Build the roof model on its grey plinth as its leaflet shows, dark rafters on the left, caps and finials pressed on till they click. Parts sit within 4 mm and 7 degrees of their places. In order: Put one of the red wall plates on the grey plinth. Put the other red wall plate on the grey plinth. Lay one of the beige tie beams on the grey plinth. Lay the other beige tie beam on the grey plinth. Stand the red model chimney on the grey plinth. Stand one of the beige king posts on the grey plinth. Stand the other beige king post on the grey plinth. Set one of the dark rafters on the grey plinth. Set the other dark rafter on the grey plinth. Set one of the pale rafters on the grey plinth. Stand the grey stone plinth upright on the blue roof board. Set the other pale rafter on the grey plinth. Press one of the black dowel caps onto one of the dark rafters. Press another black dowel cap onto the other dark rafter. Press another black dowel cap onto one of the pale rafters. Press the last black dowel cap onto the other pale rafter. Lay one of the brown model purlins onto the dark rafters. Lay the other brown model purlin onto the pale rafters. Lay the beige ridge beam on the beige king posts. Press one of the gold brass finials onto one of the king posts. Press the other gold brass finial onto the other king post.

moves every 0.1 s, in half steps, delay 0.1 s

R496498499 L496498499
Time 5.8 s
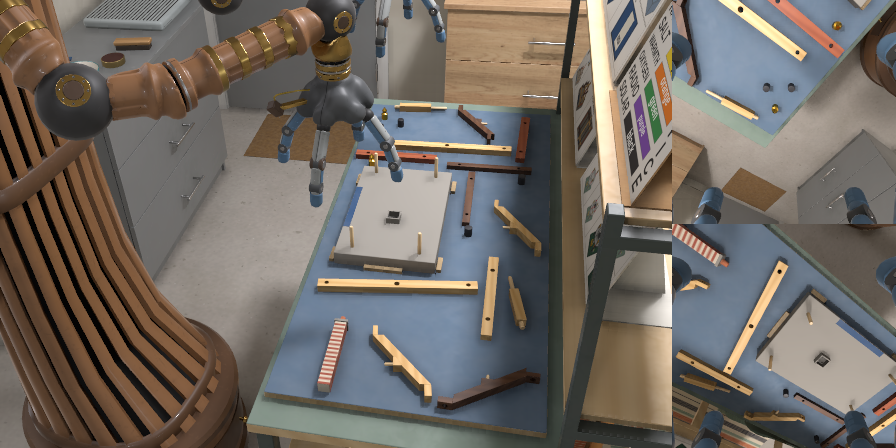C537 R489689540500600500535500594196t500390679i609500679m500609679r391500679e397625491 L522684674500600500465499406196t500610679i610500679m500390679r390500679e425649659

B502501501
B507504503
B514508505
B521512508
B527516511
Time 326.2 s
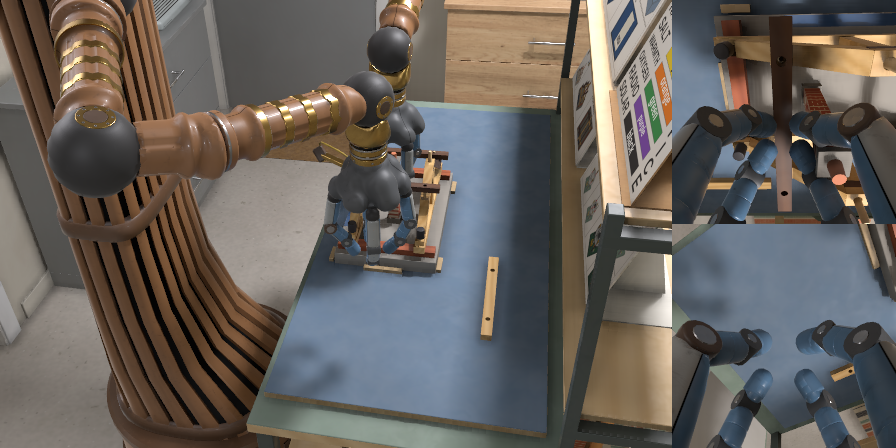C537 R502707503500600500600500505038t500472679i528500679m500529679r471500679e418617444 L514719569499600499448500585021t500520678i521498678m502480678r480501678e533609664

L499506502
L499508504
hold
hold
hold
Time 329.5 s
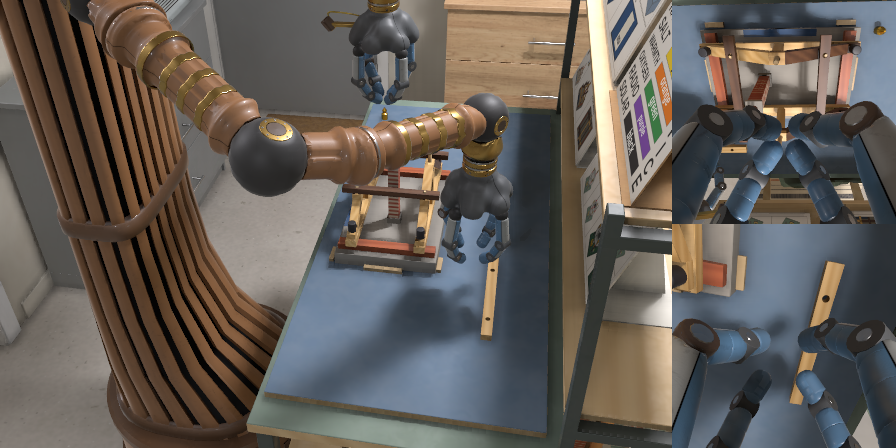C537 R555735533498600501562502422041t500470679i531500679m500530679r470500679e471642480 L512684598500600499448501585023t500522678i521500677m500480678r480500677e527584700

R538520523500516496500 L491546616e467514605
R517508511500508496500 L489546615e461518605
L488548613e456520601
R498496499 L491562603503498499500e460528585
R498498499 L494578590e466540568
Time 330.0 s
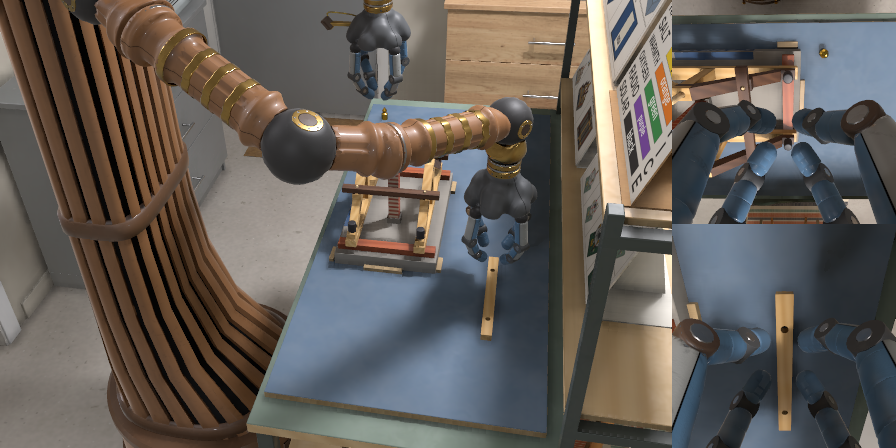C537 R562739537499600500553501415041t500470679i531500679m500530679r470500679e475644485 L510698629500600499447501585028t500524679i523500679m500477679r476500679e516589728

L496596567e479560544
L496610545e492574521
L497610525e503578503
L496600509e505578491
L495576502e507560488
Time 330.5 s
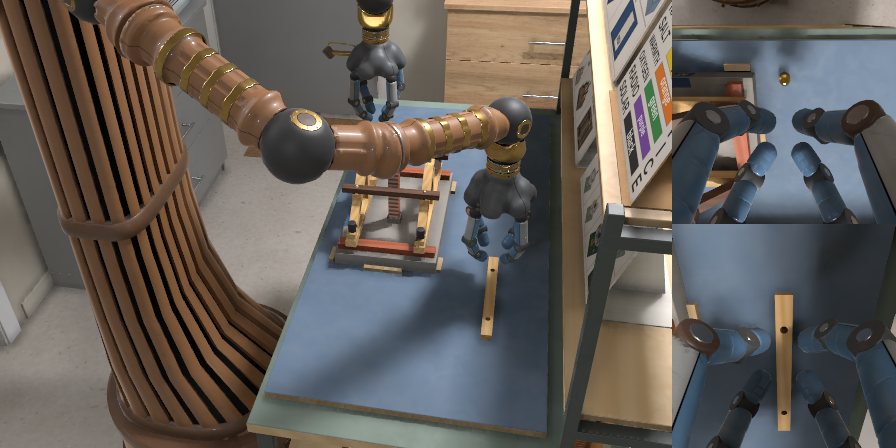C537 R563739537500600500554500416041t500470679i531500679m500530679r470500679e475644485 L510726643499600500447500585028t500524679i524500679m500477679r476500679e512608735

L496550500e507536488
L496522499e504522491
L499504497e503504497
Le503500497
L498498499
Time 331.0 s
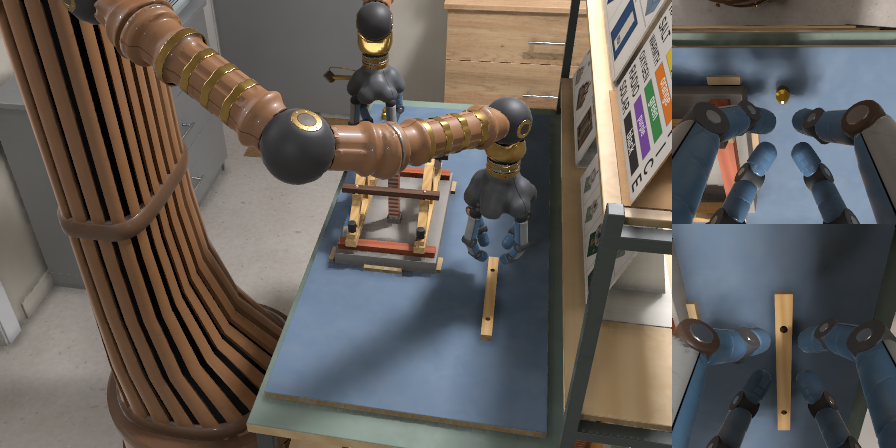C537 R563739537500600500554500416041t500470679i531500679m500530679r470500679e475644485 L510736643500600500447500585028t500524679i524500679m500477679r476500679e513613734

hold
hold
hold
R497498497 L497498497
hold
hold
